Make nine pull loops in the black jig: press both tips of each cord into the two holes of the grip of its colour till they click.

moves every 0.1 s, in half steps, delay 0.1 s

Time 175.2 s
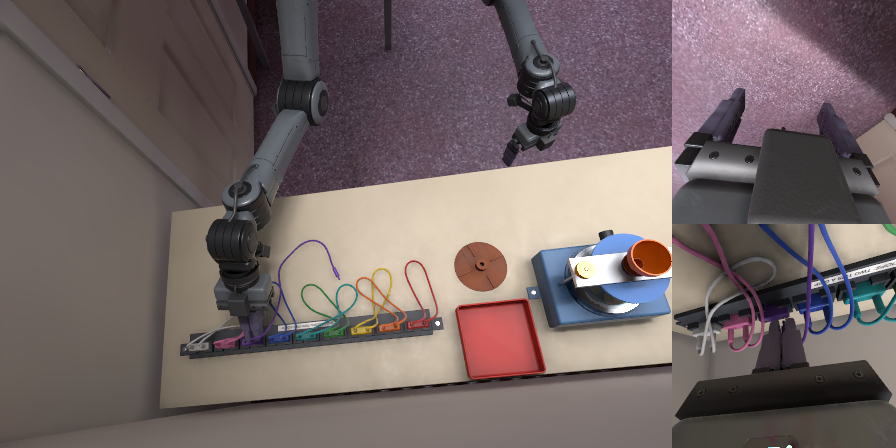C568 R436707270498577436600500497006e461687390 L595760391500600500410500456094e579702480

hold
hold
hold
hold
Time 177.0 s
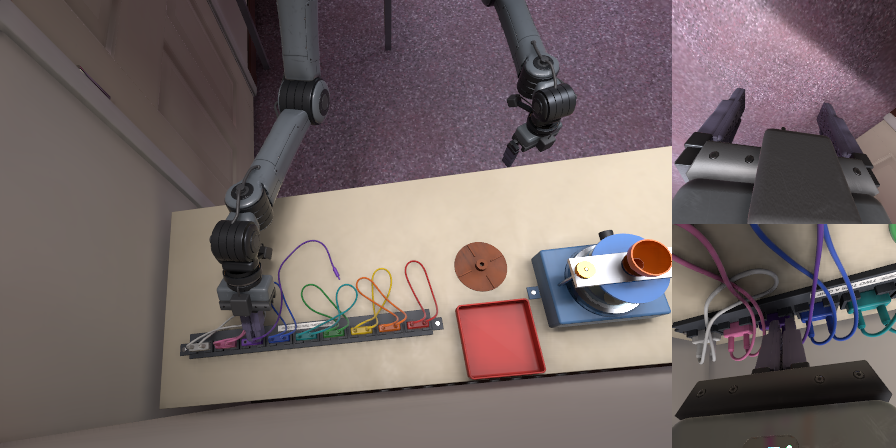C568 R436710270498575434600500497007e461688392 L595760390500600500410500456094e579702480

R501506502504500500507
hold
hold
hold
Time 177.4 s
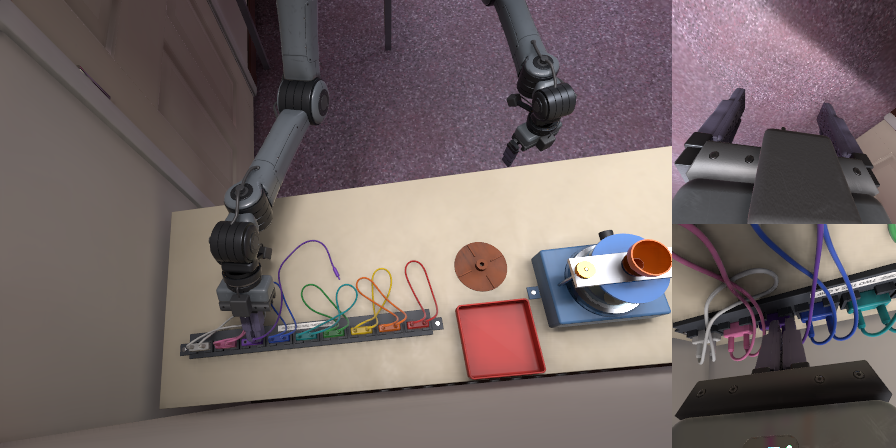C568 R436710270498576435600500497007e461687391 L595760391500600500410500456094e579702480

hold
R499500503
R498494505501498502500
R501490513500492504500
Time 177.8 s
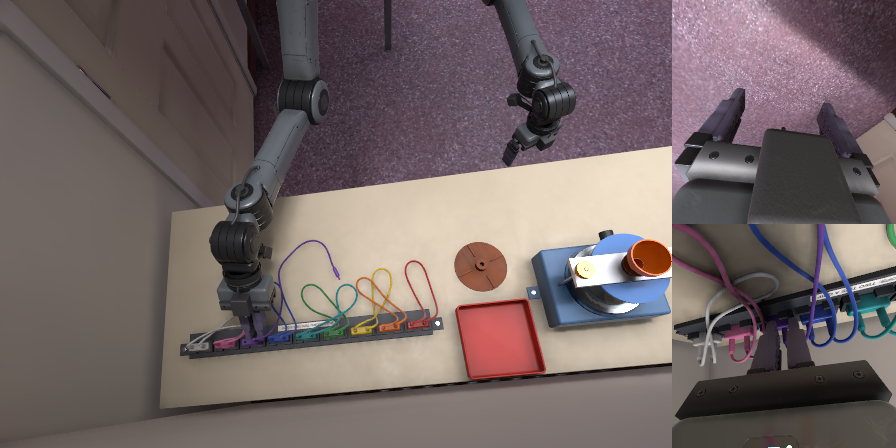C568 R436710271498577436600501498014e461688391 L595760391500600500410500456094e579702480

R505482525499480514500
R509478536498464526500
R516480541497444540500
R521482543494428551500
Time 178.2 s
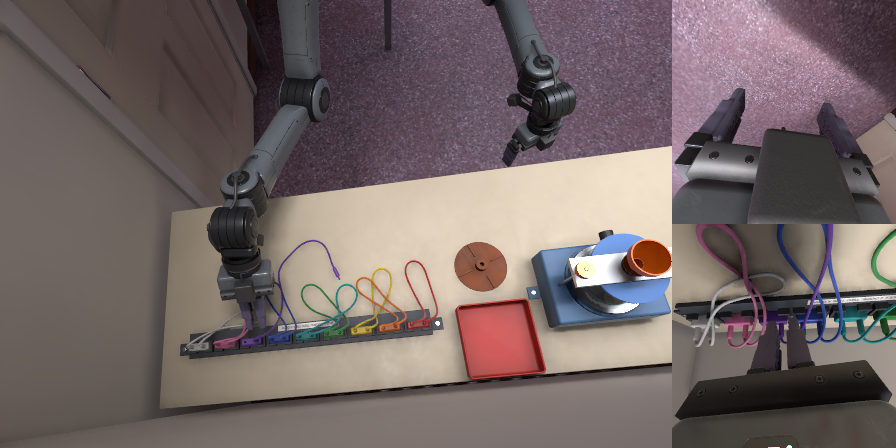C568 R438706278501575434595520524014e461691396 L595760391500600500410500456094e579702480

R523488542493420558500
R526494538491416562500
R527498537489416563500
R529500536487416564500
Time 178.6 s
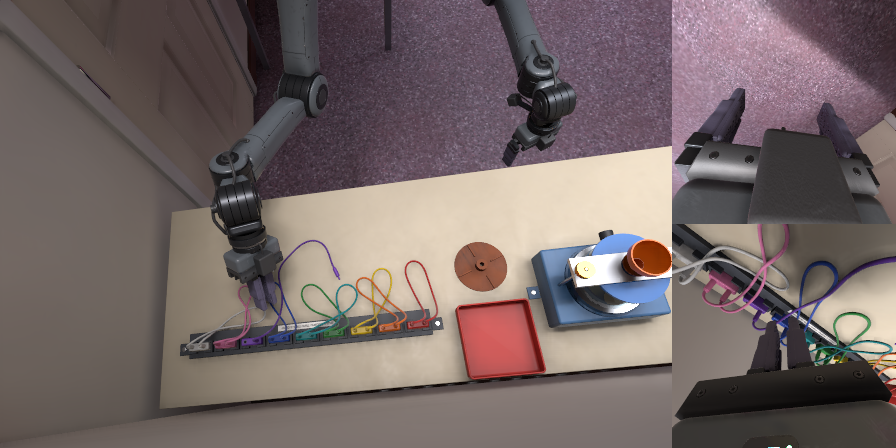C568 R444704288509572432537561570014e457694402 L595760391500600500410500456094e579702480

R533500534486416565500e456506524
R534500534485418563500e449504528
R537500534482418563500e438500532
R538500536480418563500e432496538
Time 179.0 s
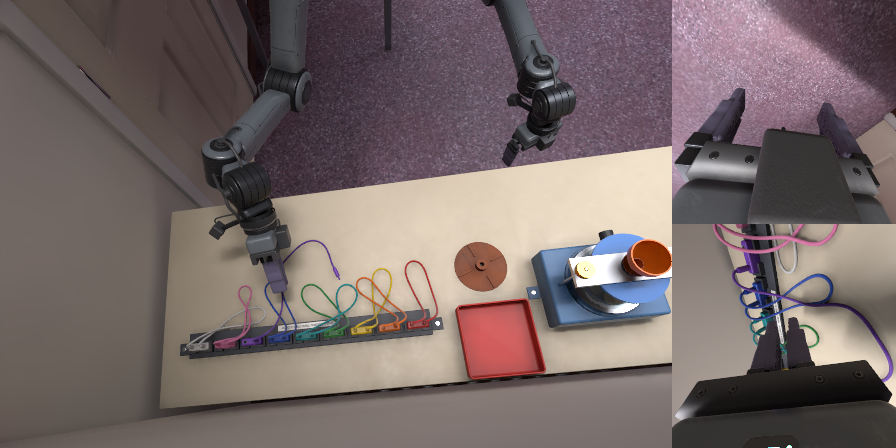C568 R451704295516570430469571564014e446695409 L595760391500600500410500456094e579702480

R542500539478420564500e433494539
R545500539477420565500e435490540
R546502541474420565500e439488543
R547504543473422563500e444486543
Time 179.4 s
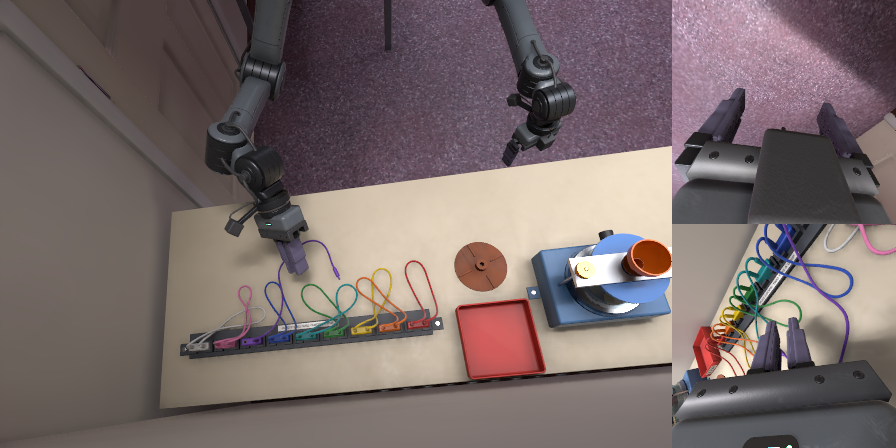C568 R460704303524567430413546515014e432693418 L595760391500600500410500456094e579702480

R546510546472426561500e449486544
R542514543471432555500e455486543
R532512533478450539500e468490534
R519508522487468526500e482492521
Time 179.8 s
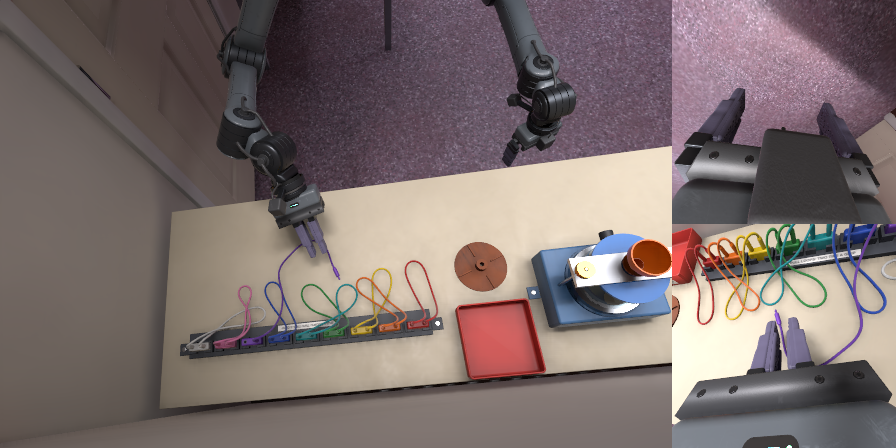C568 R470707313532565431408504462014e422690427 L595760391500600500410500456094e579702480

R510504510492484514500e491496512
Re497500504
hold
hold
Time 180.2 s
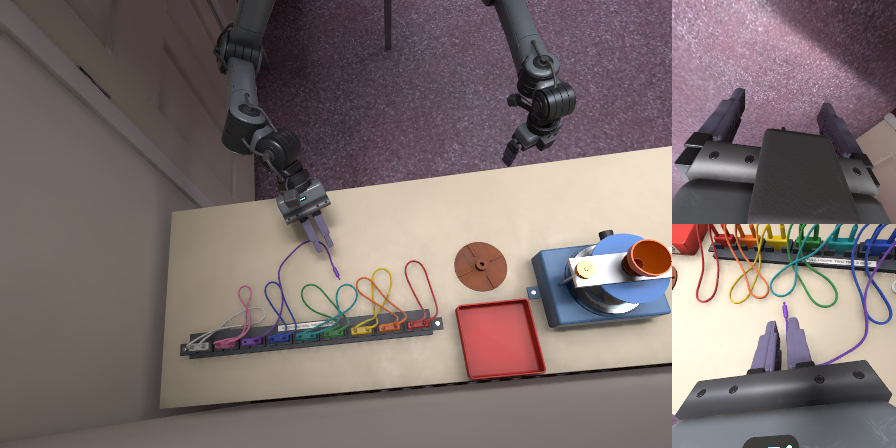C568 R470707314532564431409500458014e421690428 L595760391500600500410500456094e579702480

R505506488
R511512474
R517522461500498500500
R520528453
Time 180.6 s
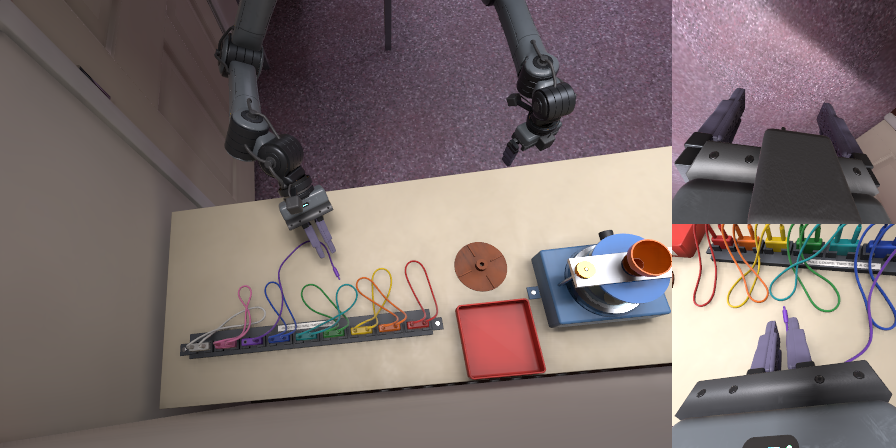C568 R473711308533564431410500457014e423690424 L595760391500600500410500456094e579702480

R517530461
R510526476e518506488
R504520491
R504514498
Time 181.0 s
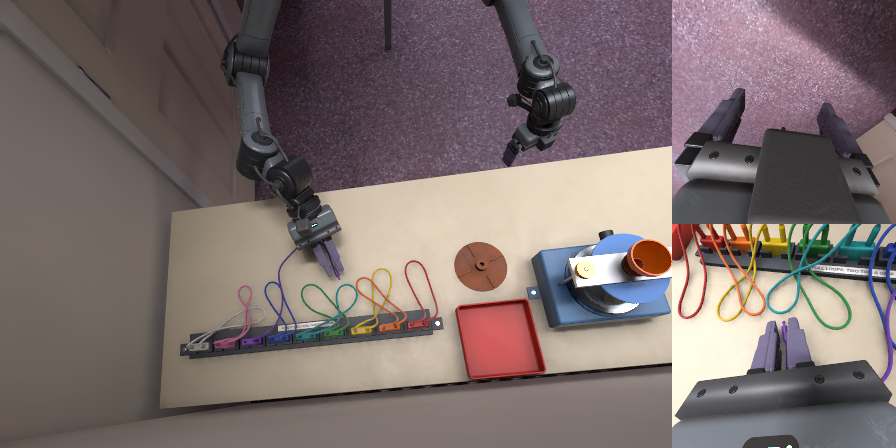C568 R475716303533564431410500457014e426691420 L595760391500600500410500456094e579702480

R500508500
hold
hold
R500504500500500500486
hold
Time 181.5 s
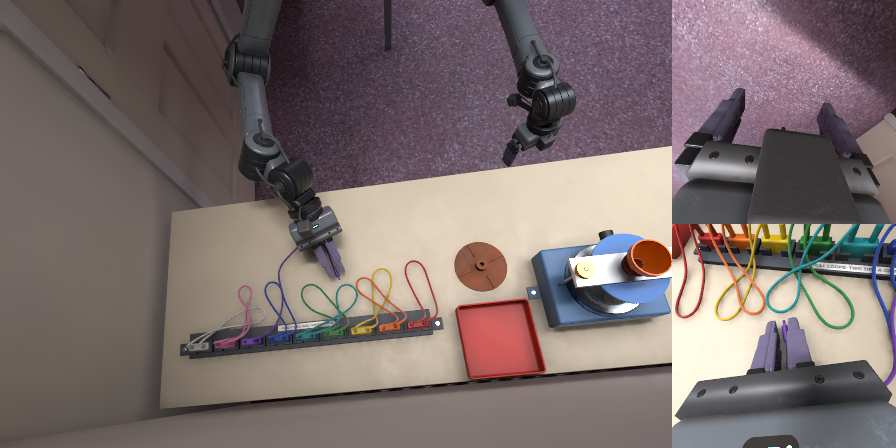C568 R475716303533564431410500457014e426691421 L595760391500600500410500456094e579702480

hold
hold
hold
hold
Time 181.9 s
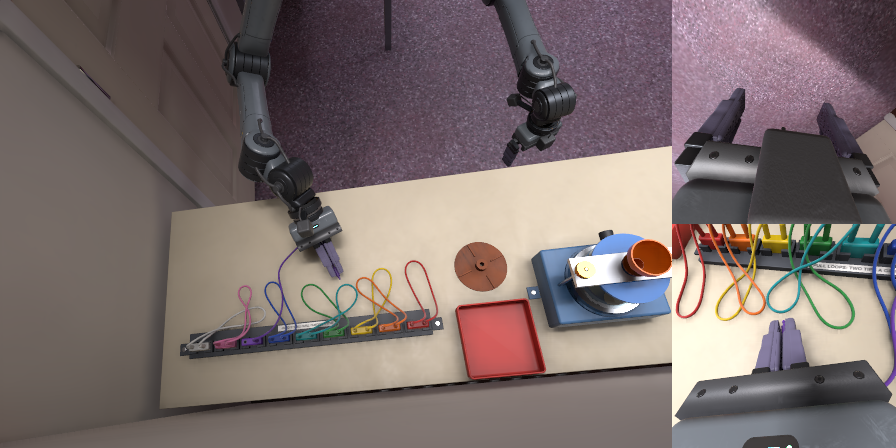C568 R475716303533564431410500457006e426691421 L595760391500600500410500456094e579702480

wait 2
R497496499505506497500
R495484498508514489500
R489466492513530474500
R479458487522548461500e543514479
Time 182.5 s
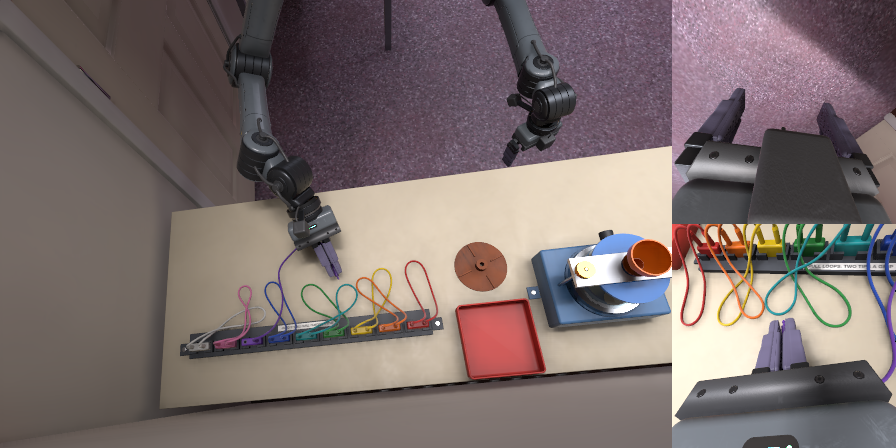C568 R473711302530565431405516473006e429692419 L595760391500600500410500456094e579702480

R471456480527562449500e561518471
R463462475529572441500e570516466
R456472474529578436500e571512463
R453482473526580435500e573508462
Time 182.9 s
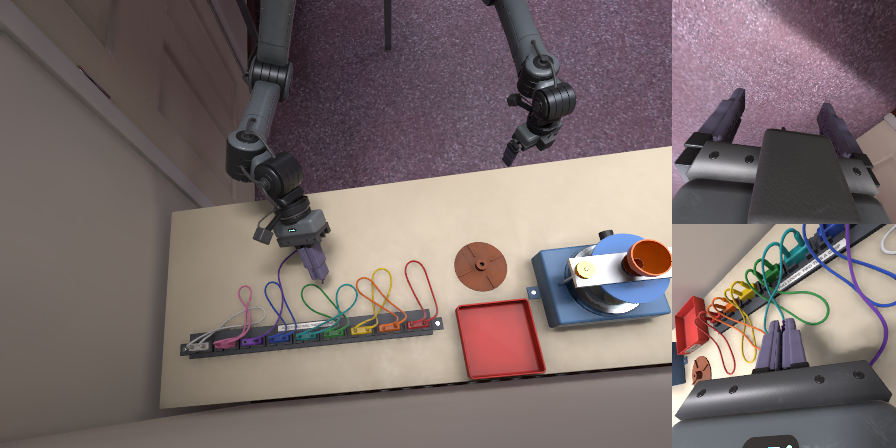C568 R465704296523568430424557531006e443695412 L595760391500600500410500456094e579702480

R451488472524580436500e574504464
R450490471524580436500e573496462
R449490469522580436500e567492463
R448488467518582437500e555490467
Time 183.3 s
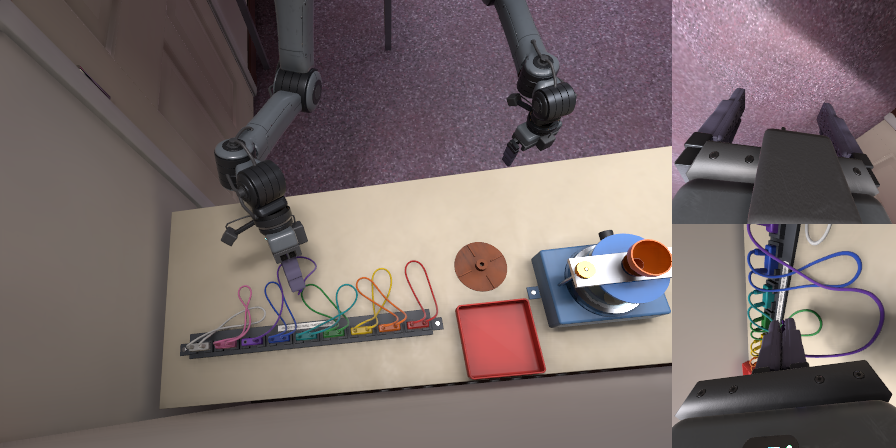C568 R454702290515571431489570570006e459695404 L595760391500600500410500456094e579702480

R446490468515584437500
R444490469515584437500
R442490470514584438500
R441488468511586437500
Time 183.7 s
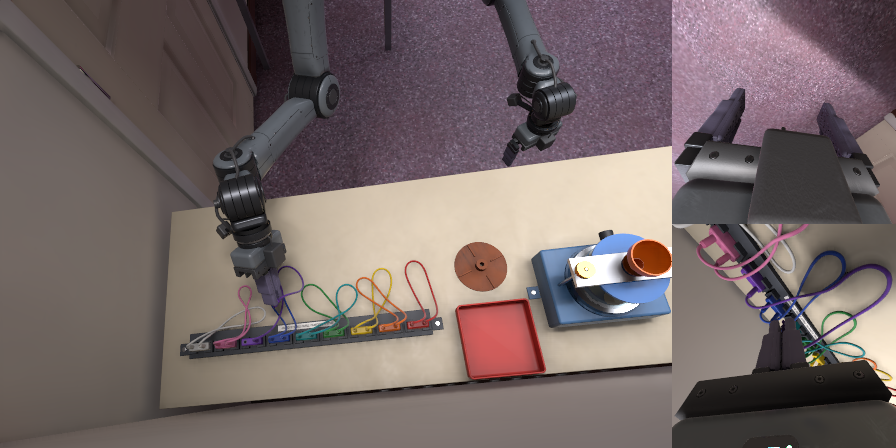C568 R442700283507574433564548560006e466692397 L595760391500600500410500456094e579702480

R442490466507586439500
R445494462507582442500
R454500454504572450500
R467506448503560460500
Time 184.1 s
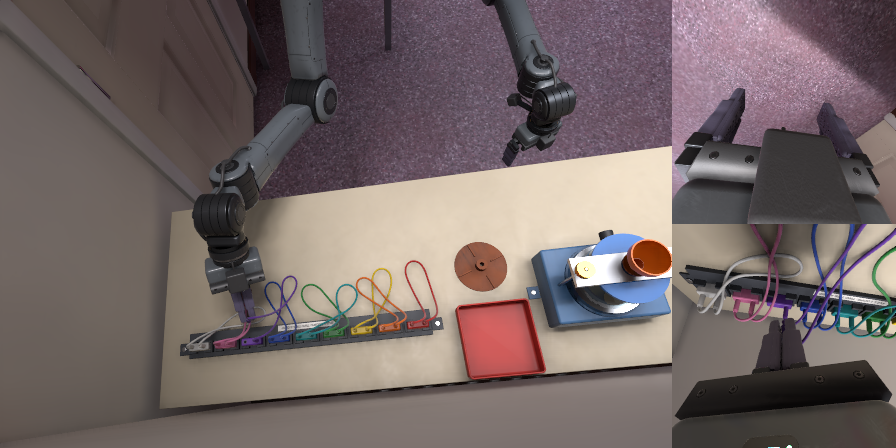C568 R433699275501576435597514518006e464687390 L595760391500600500410500456094e579702480

R481514453502542474500
R492522465501526486500
R498528488499512494500
R497526504499504498500
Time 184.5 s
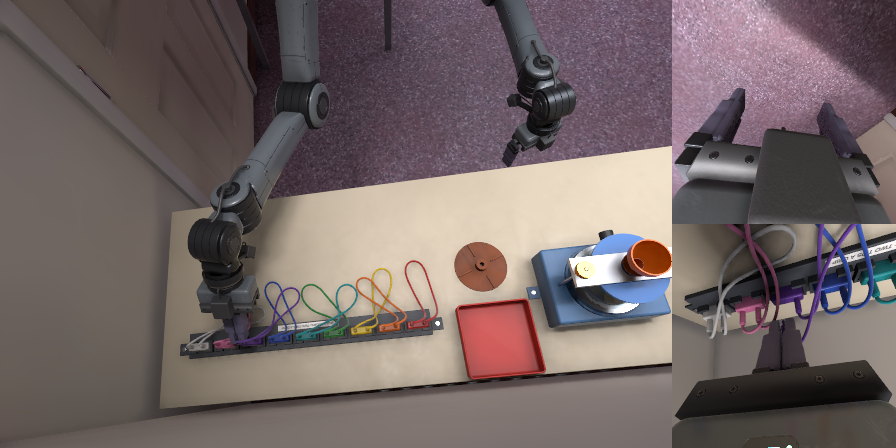C568 R431705268498576436600500496006e461684386 L595760391500600500410500456094e579702480

R499522510
R498512508
hold
hold
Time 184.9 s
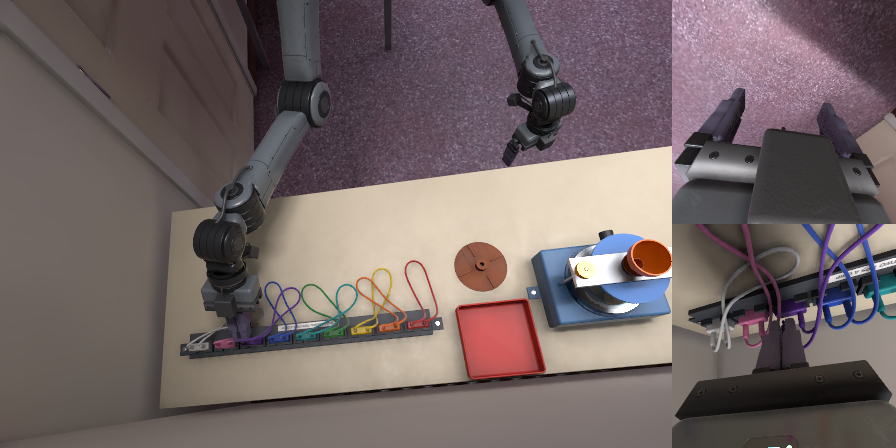C568 R430707270498577436600500496006e462685388 L595760391500600500410500456094e579702480

hold
R500502500
R499506498
R500510500
R500510500
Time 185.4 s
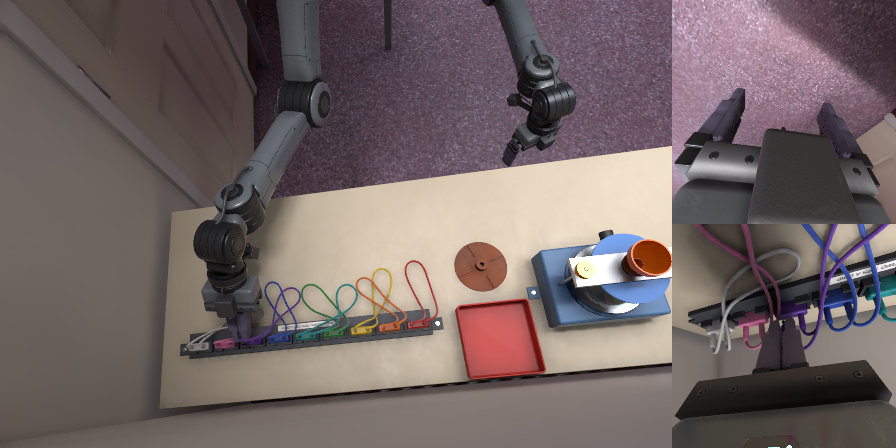C568 R430708270498577436600500496006e462685388 L595760391500600500410500456094e579702480

R501514502
R502520504
R503526505
R501528506
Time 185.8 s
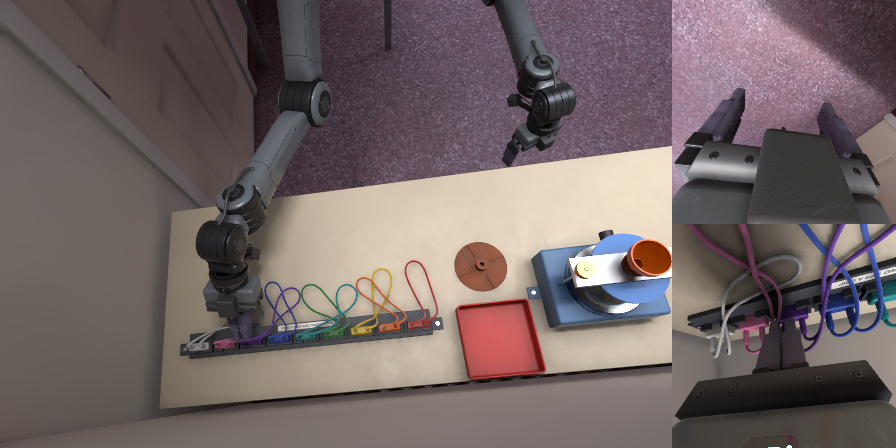C568 R430710270497575434600500496006e462686389 L595760391500600500410500456094e579702480

R502526508
hold
hold
hold
R502514504
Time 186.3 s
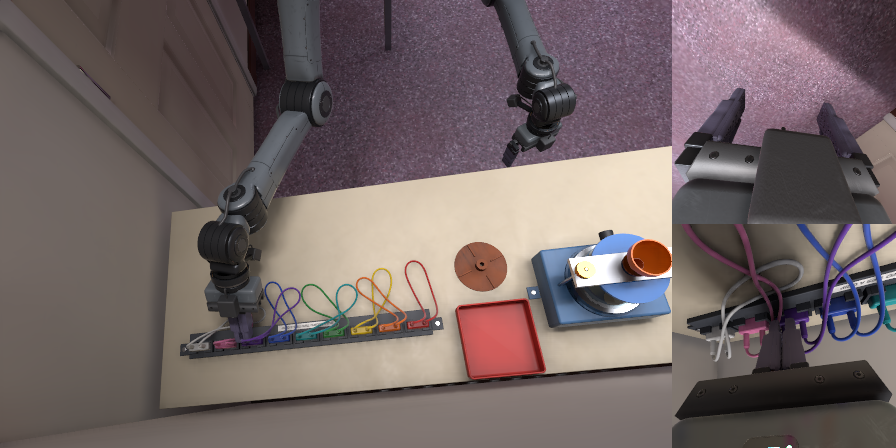C568 R430710269497575434600500496006e463687390 L595760390500600500410500456094e579702480

R499506503504500500510
R499506503504500500508
hold
hold
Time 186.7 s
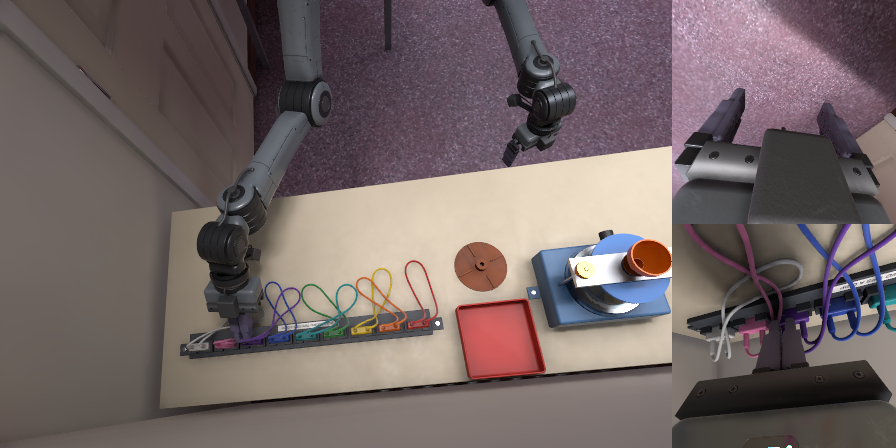C568 R430711270498576435600500496012e462686389 L595760391500600500410500456094e579702480

hold
hold
R502498499
R501492506
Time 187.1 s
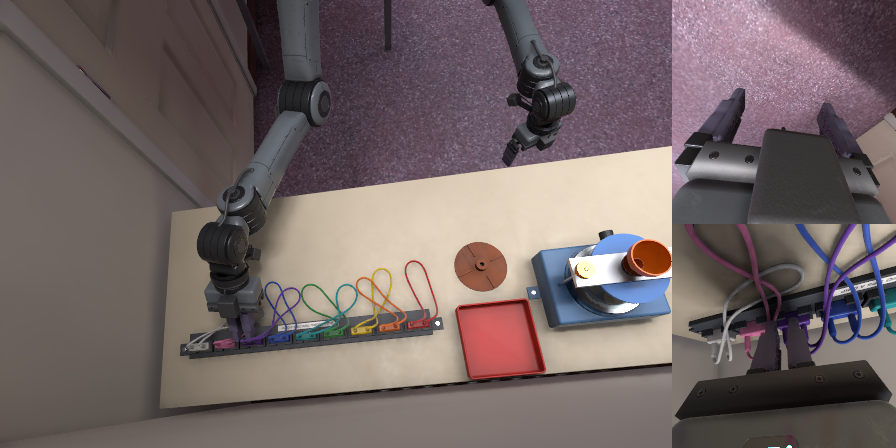C568 R430711270497577436600500496014e462686389 L595760391500600500410500456094e579702480

R500486516
R499472530
R498462538
R497472524e523504505
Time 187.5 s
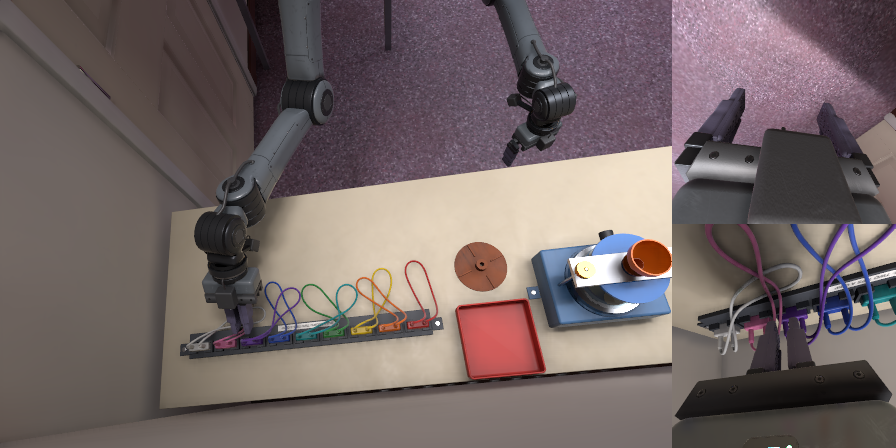C568 R430705276497576436600500496014e464688392 L595760391500600500410500456094e579702480

Re530496493
Re530492488
R502500499e530490488
Re529486486
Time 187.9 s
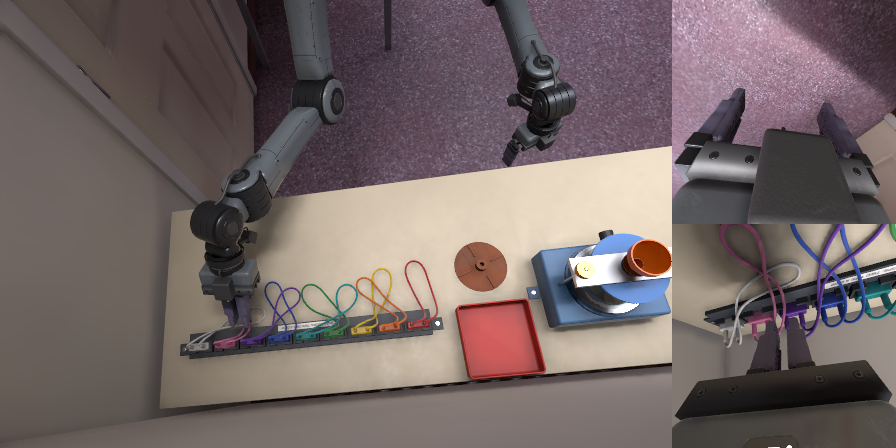C568 R430704277498576436600500496014e471686389 L595760391500600500410500456094e579702480

R499500503500502500540e525486486
R497478524503500501540e509498500
R495450553505496502540e485514518
R490438577510492501540
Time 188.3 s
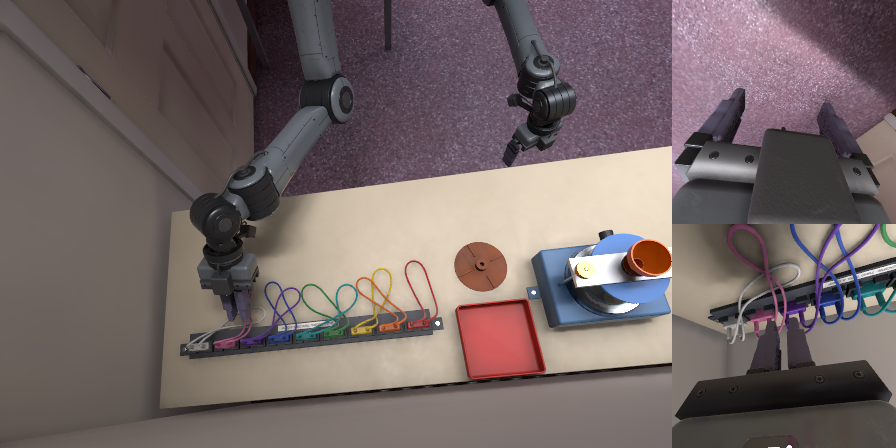C568 R429697284498578437600500498031e473686390 L595759391500600500410500456094e579702480

R488438591515490498540
R489440593518488499540
R492442589518486499540
R494454572514490501527
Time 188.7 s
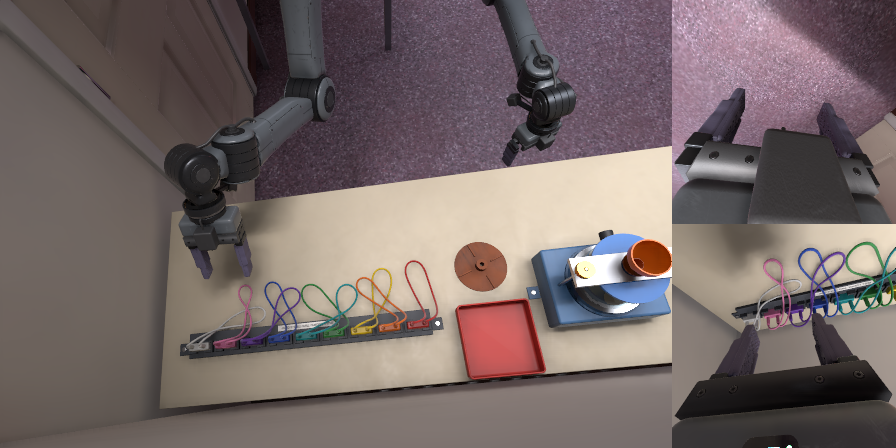C568 R427684304504585447600500506089e461690395 L595760391500600500410500456094e579702480

R495470549510494501500
R497486524506496499500
R499494510
hold
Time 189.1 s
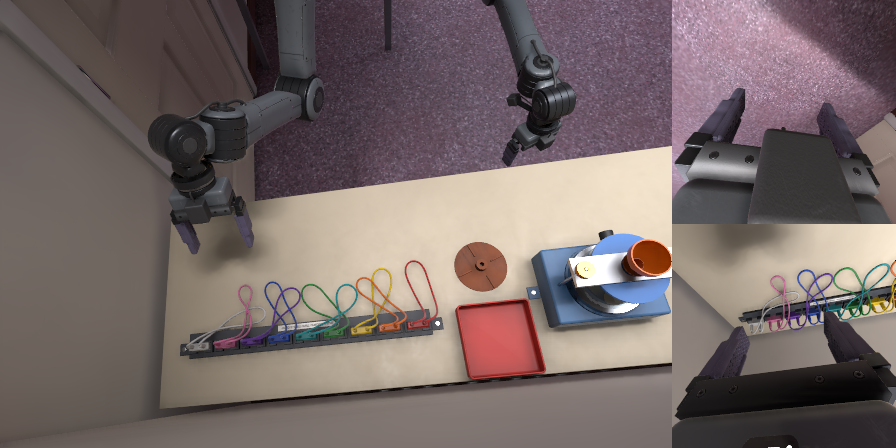C568 R427681308505586450600499509094e458690396 L595760391500600500410500456094e579702480

R500500500
hold
hold
hold
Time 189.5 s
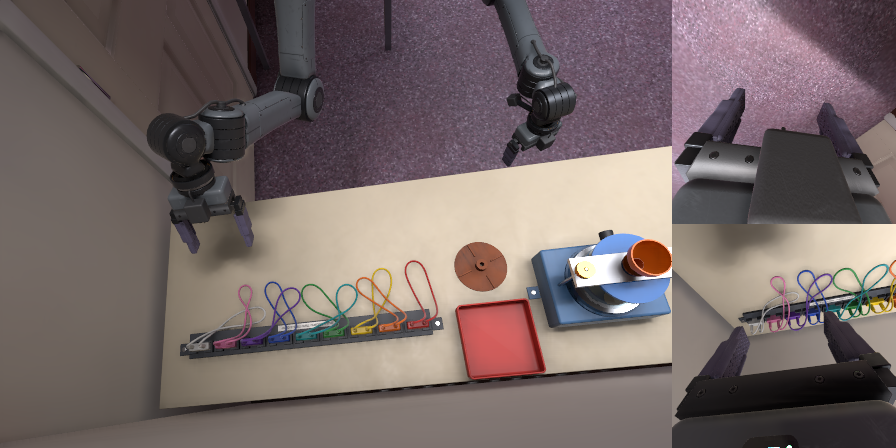C568 R427681308505586450600499509094e457690396 L595760391500600500410500456094e579702480

hold
hold
hold
hold
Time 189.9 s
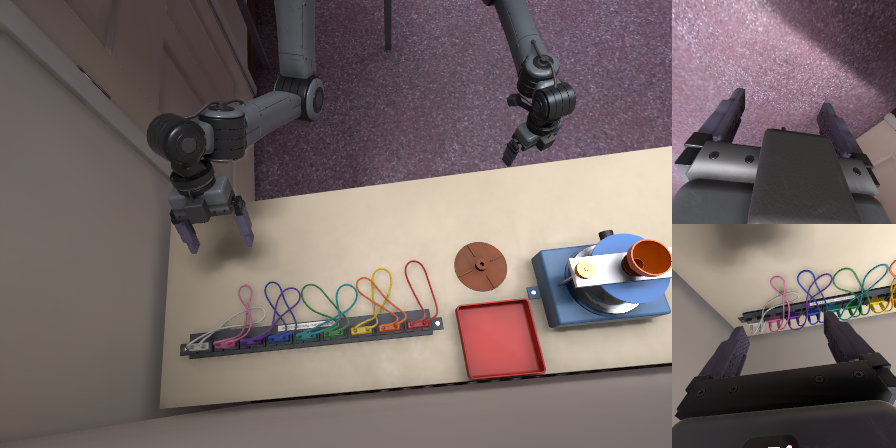C568 R427681308505586450600499509094e457690396 L595760391500600500410500456094e579702480

done
